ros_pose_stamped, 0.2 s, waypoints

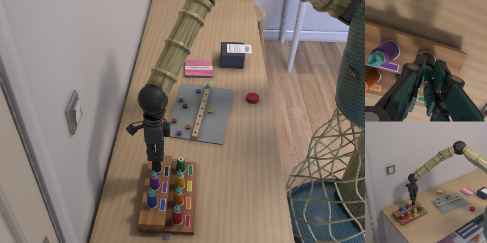R 869 -29 126, 0 -1 -100, -36 -93 0, 12. Base. Camera 1066 863 1080, -23 -71 -67, -95 31 0
pose: {position: {x: 0.8687, y: -0.0293, z: 0.1261}, orientation: {x: 0.983, y: -0.182, z: 0.002, w: 0.002}}
gripper: {position: 0.0125}
base: {forward: 0.0000, left: 0.0000, turn_left: 0.000}

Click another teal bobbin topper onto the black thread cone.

pose: {position: {x: 0.8689, y: -0.0295, z: 0.1214}, orientation: {x: 0.983, y: -0.182, z: 0.002, w: 0.003}}
gripper: {position: 0.0267}
